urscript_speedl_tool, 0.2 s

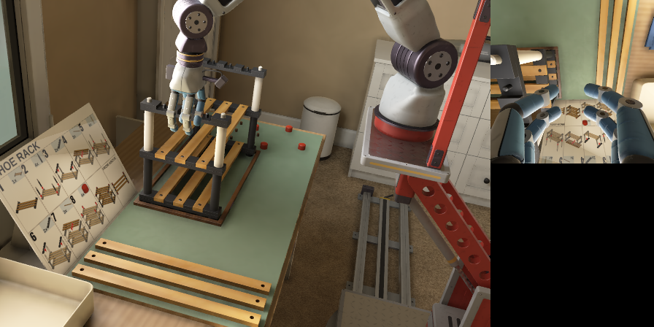R -83 521 1100, 0 100 1, -26 1 -96, 35, tips 19 -26 146, 18 25 146, -18 25 146, -18 -25 146. Base. Camera 855, 5 49 87, 99 -11 0

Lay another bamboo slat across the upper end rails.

speedl(in_tool([0.074, 0.168, 0.142, 0.00, 0.00, 0.00]), a=5)
rq_move(179)
set_thumb([0.000, -0.010, 0.004])
set_index([0.000, 0.022, 0.003])
set_middle([0.000, 0.016, 0.003])
set_ring([0.000, -0.017, 0.003])
set_base([0.000, 0.000, 0.00])
